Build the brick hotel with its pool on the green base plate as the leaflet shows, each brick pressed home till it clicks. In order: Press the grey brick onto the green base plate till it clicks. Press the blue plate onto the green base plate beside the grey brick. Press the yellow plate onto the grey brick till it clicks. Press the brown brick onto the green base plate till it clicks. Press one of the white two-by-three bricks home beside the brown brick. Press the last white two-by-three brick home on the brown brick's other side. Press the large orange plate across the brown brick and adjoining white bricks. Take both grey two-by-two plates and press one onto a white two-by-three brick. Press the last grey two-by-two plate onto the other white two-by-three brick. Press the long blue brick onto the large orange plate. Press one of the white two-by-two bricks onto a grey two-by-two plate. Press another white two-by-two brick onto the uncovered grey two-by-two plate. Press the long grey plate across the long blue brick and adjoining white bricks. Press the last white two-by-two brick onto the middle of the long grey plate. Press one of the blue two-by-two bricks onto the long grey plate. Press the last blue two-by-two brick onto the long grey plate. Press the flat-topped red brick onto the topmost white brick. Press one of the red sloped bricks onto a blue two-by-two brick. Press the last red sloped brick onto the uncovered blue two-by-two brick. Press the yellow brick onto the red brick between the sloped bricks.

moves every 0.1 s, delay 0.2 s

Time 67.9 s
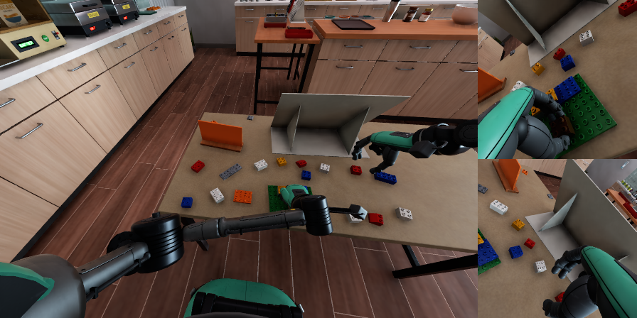C549 R595595329500600500466500594042t515518624i524575625m506575625r490540566l478539560e613576229 L543629310502600500496500400025t515473624i524433625m506433624r490457555l478458551e456591274 E507540

hold
L499508499
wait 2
L499503499t502480494i498510497m500509497
L499499499t500501500i500501500m500501500
L499499500i500499500m500499500
L499499500t500501500i500499500m500499500
Lt500501500i500498500m500498500
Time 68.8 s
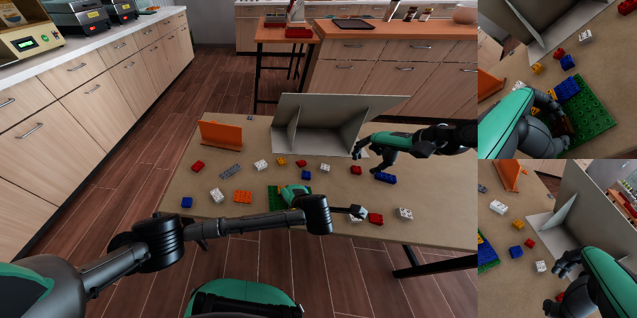C549 R595595329499600500466500594042t515518624i524575625m506575625r490540566l478539560e612576228 L543628309502600499496500400027t515474624i524433625m506432625r490457555l478458551e456591274 E507540

Lt500501500i500497500m500497500
Lt500506500i500494500m500494500r500502504l500501503
Lt500504500i500496500r500501503
Lm500498500r500502507l501502506
Lr500501504l500501503
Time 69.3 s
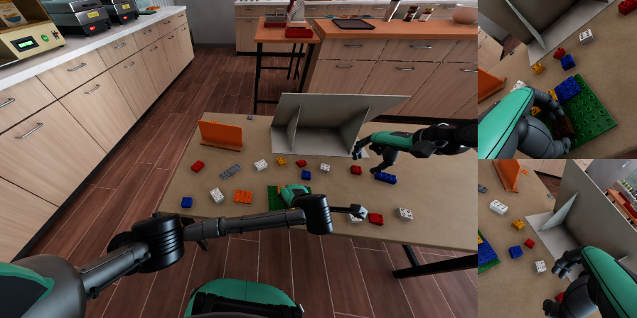C549 R595595329500600500466500594042t515518624i524575625m506575625r490540566l478539560e612576228 L543628309501600499496499400034t515478624i524429625m506428625r490457556l478459551e456591274 E507540

L500497500t500501500i500499500m500499500
L496487499500501500500r500500502l500500502
L490477497500504500500r500500502
L473480494500510500500i500499500r500500502e467498508
L457490491500516500500r500500502l501500502
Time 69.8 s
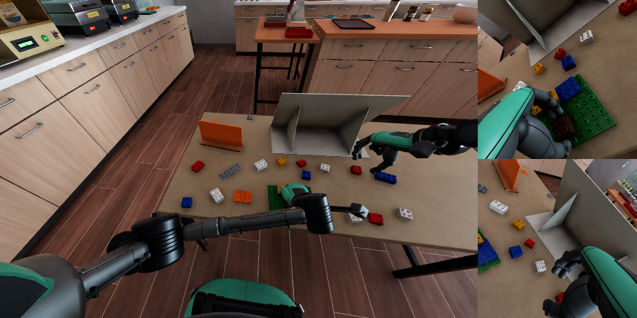C549 R595595329499600500466500594042t515518624i524575625m506575625r490540566l478539560e612576228 L542626309502600499496499400041t515481624i524426625m506425625r490459562l478460556e456591274 E507540

L447497489500519500500r500500502
L446500490500520501500
L448500494500520501500e430483494
L449500500500520500500e432475493
L450500508500520500500e435468491
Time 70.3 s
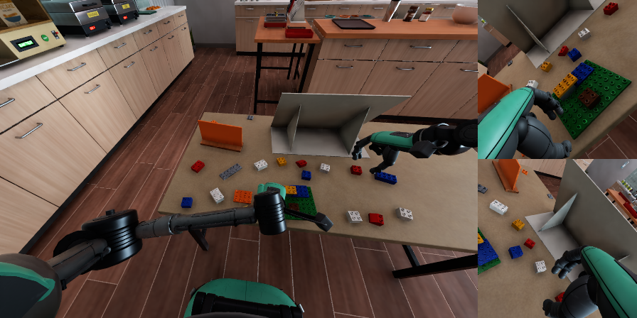C549 R595595329499600500466500594042t515518624i524575625m506575625r490540566l478539560e613576228 L521621305501600500469500405042t515482624i524425625m506425625r490459566l479461559e429589275 E507540

L452501514499520500500
L453500521500520500500
L455501525500520500500
L457501528500519500500
L461500529500517500500
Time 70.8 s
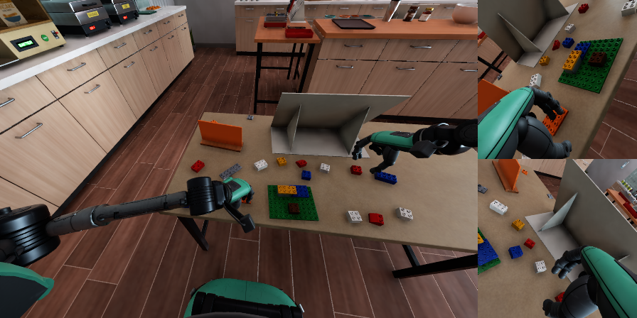C549 R595595329499600500466500594042t515518624i524575625m506575625r490540566l478539560e612576228 L496621309500600500437500422042t515482624i524425625m506425625r490459566l479461559e397573270 E507540

L468500524500513500500
L478500517500509499500
L488500508500505500500
hold
L500500500500500500500
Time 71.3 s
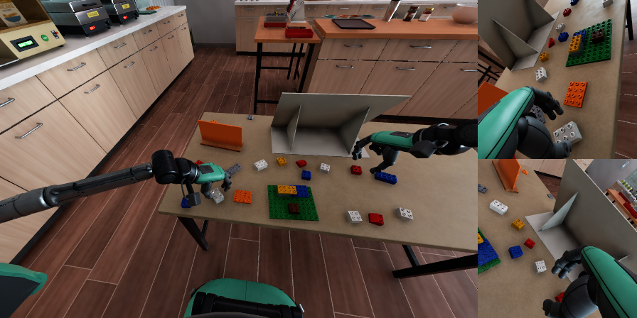C549 R595595329499600500466500594042t515518624i524575625m506575625r490540566l478539560e612576228 L478621322500600500418500442042t515482624i524425625m506425625r490459566l479461559e386559266 E507540

L500500500
hold
L500501500
L501510501
L501519502t500497500i500503500m500502500
L500521501t500495500i500505500m500504500
L499517501
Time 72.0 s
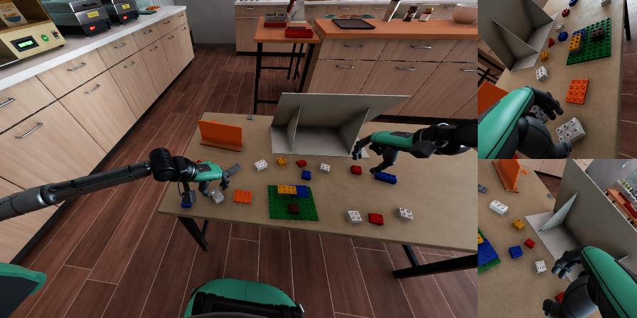C549 R595595329500600500466500594042t515518624i524575625m506575625r490540566l478539560e612576228 L477622323500600500418500443042t515482624i524425625m506425625r490459566l479461559e386559266 E507540

L500510500t500496500i500505500m500504500
Lt500496500i500505500m500504500
Lt500496500i500505500m500504500
Lt500501500i499500500m500504501
Lt500499500i500501500m500500501
